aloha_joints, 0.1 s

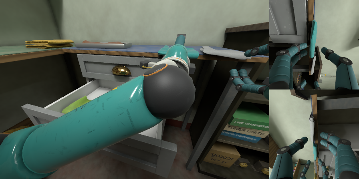R joints 13 -8 3 134 30 -26 145, 509 -181 812, 98 17 7, 7 1 -100, 34, tips 0 -26 145, 12 25 146, -12 25 146. L joints 44 15 -46 119 -59 -60 -120, 528 -11 821, 99 -14 5, -5 0 100, 38, tips 0 28 145, 12 -27 146, -12 -27 147. Torso joints 327. Base. Head 17 29. Camera 175 27 874, 84 26 -48, 29 -96 0
[0.767, 0.256, -0.807, 2.078, -1.022, -1.049, -2.088, 0.30, 0.000, 0.028, 0.145, 0.012, -0.027, 0.146, -0.012, -0.027, 0.147, 0.234, -0.131, 0.061, 2.339, 0.524, -0.451, 2.537, 0.27, 0.000, -0.026, 0.145, 0.012, 0.025, 0.146, -0.012, 0.025, 0.146, 0.327, 0.000, 0.000, 0.000, 0.299, 0.499]

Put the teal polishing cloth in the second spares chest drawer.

[0.776, 0.245, -0.799, 2.076, -0.997, -1.067, -2.113, 0.26, 0.000, 0.024, 0.144, 0.012, -0.024, 0.145, -0.012, -0.024, 0.146, 0.234, -0.131, 0.061, 2.339, 0.524, -0.451, 2.537, 0.27, 0.000, -0.026, 0.145, 0.012, 0.025, 0.146, -0.012, 0.025, 0.146, 0.327, 0.000, 0.000, 0.000, 0.299, 0.498]
